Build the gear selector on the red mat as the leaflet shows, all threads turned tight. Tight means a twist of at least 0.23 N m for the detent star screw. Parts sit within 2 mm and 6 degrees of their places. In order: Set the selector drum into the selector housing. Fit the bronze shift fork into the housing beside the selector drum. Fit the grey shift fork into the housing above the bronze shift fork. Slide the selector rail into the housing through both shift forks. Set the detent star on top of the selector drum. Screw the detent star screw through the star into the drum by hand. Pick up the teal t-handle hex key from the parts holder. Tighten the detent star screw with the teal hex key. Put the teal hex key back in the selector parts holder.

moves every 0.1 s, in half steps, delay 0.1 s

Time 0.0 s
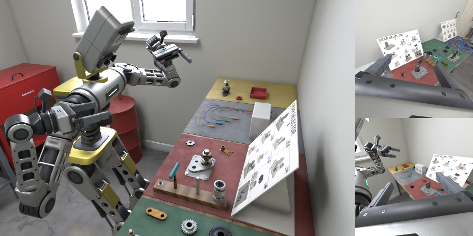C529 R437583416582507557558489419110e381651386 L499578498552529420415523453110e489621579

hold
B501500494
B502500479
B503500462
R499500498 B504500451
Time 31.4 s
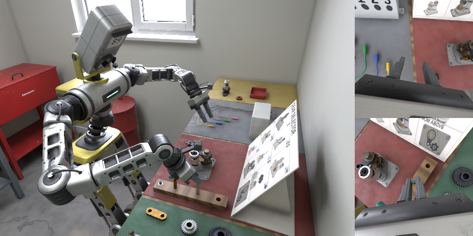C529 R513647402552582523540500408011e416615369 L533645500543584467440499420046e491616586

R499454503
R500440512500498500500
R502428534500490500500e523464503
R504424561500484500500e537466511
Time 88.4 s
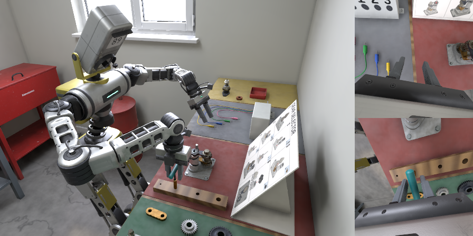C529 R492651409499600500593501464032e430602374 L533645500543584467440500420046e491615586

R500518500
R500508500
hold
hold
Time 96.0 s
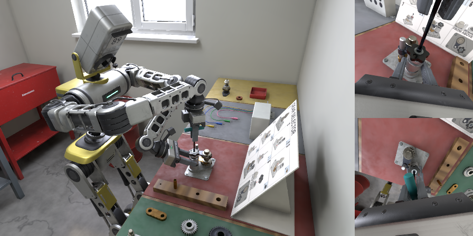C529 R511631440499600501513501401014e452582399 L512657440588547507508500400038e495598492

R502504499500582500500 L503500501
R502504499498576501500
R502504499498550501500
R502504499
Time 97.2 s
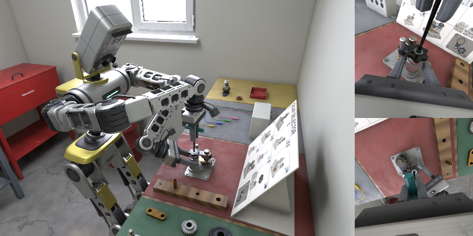C529 R511631440500600500454500411014e452580399 L512657440588547508509500400046e494598491

hold
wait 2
R500504500501480502500e498494501
R500504500501462502500
R500504500500456500500
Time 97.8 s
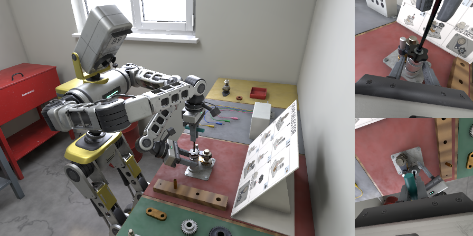C529 R511631440500600501463501407014e452580399 L512657440588547509510500400046e494598491

R500504500500456500500
R500504500500454500500
R500504500500454500500
R500504500500454500500
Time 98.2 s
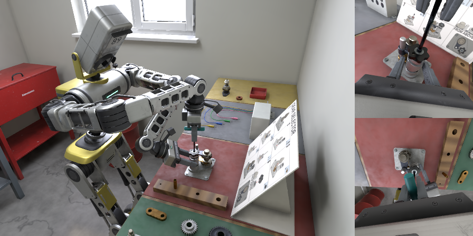C529 R511631440500600500495500400014e452580399 L512657440588547509510500400046e494598491

R500504500500458500500
R499504498500474500500
hold
hold
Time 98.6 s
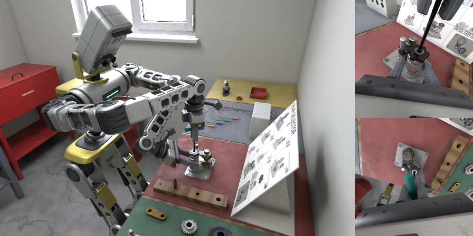C529 R511631440500600501518501402014e452581398 L512657440588547509510500400046e494598491

R500504500500488500500
R500504500500480500500
R500504500500484500500
hold
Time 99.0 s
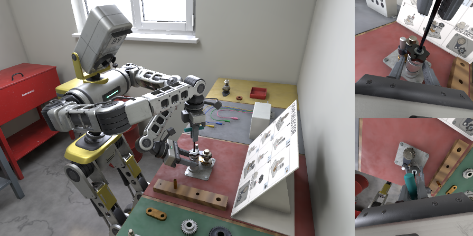C529 R511631440500600501527501404014e452581398 L512657440588547509510500400046e494598491

hold
R500504500499506503500
R500502500499512503500
R500496500
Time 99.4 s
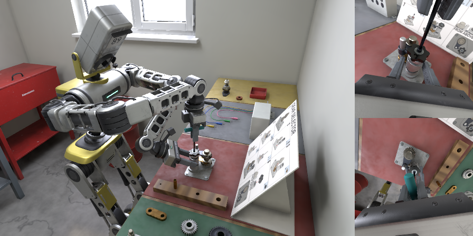C529 R511631440499600501525501403014e452581398 L512657440588547509510500400046e494598491

R499486498
R495470491500496500500
R488464484500488500500
R480470470500472500500 L493496500
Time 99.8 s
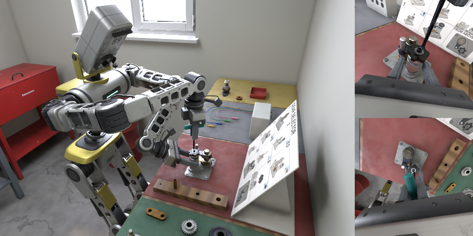C529 R511627438499600501525501403014e452580398 L512657440588547509510500400046e494598491

R472478456500458500500 L480490498
R462488441500446500500 L465480495
R455498429500438500500 L451474496501502502500
R452510426500434500500 L454476509500504504500e496472498
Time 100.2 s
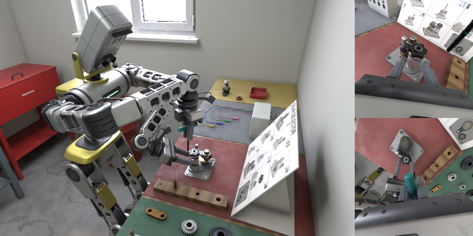C529 R504623428500600500556500417014e445579390 L507654439588547508510500400046e493598490

R453518428500434500500 L465480528499508510500e508456514
R460524437500440500500 L484488551498514520500e528438546
R469532451501450502500 L498498571499520529524e546440582
R478540467501464502500 L514504590503524536500e562452624
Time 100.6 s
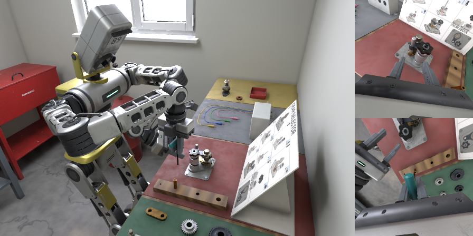C529 R494627413500600500587500451014e434583378 L500651447582557500501500400046e495589494

R488542479500478500500 L527506600505528539500e560464655
R495536491 L537510597504528537500e545478669
R499524498 L539510584506524534500e526486664
R500512500 L541506564506518526500e508492635
